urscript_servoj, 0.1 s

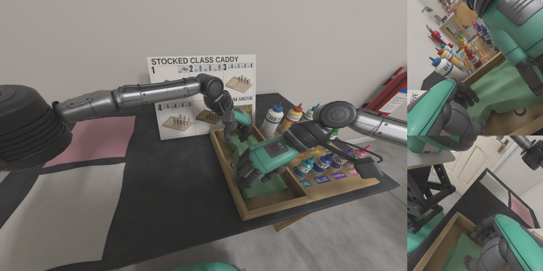R joints 104 88 -93 134 119 -65 -57, 339 -191 60, 1 1 -100, -9 100 1, 35, tips 15 21 124, 21 72 125, 4 72 125, -13 73 122, -28 74 109. L joints 103 6 -92 78 102 -52 -18, 495 -182 65, 1 -1 -100, -8 100 -1, 35, tips 15 -22 124, 21 -72 125, 4 -72 125, -13 -72 122, -28 -74 109. Torso joints 174. Base. Head -9 31. Camera 183 -14 400, 71 -13 -69, -15 -99 3
servoj([1.8115, 1.5332, -1.6303, 2.3357, 2.0772, -1.1305, -0.9883]) # right
rq_move(161) # right
set_thumb([0.015, 0.021, 0.124]) # right
set_index([0.021, 0.072, 0.125]) # right
set_middle([0.004, 0.072, 0.125]) # right
set_ring([-0.013, 0.073, 0.122]) # right
set_little([-0.028, 0.074, 0.109]) # right
servoj([1.8024, 0.1133, -1.6032, 1.3530, 1.7746, -0.9123, -0.3161]) # left
rq_move(162) # left
set_thumb([0.015, -0.022, 0.124]) # left
set_index([0.021, -0.072, 0.125]) # left
set_middle([0.004, -0.072, 0.125]) # left
set_ring([-0.013, -0.072, 0.122]) # left
set_little([-0.028, -0.074, 0.109]) # left
set_torso([0.174])
set_base([0.000, 0.000, 0.0000])
set_head([-0.1516, 0.5493])

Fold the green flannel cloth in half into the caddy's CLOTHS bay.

servoj([1.8086, 1.5319, -1.6322, 2.3385, 2.0703, -1.1281, -0.9841]) # right
rq_move(164) # right
set_thumb([0.015, 0.022, 0.124]) # right
set_index([0.021, 0.071, 0.125]) # right
set_middle([0.004, 0.071, 0.125]) # right
set_ring([-0.013, 0.071, 0.122]) # right
set_little([-0.028, 0.073, 0.109]) # right
servoj([1.7983, 0.1120, -1.6049, 1.3505, 1.7728, -0.9106, -0.3178]) # left
rq_move(160) # left
set_base([0.000, 0.000, 0.0002])
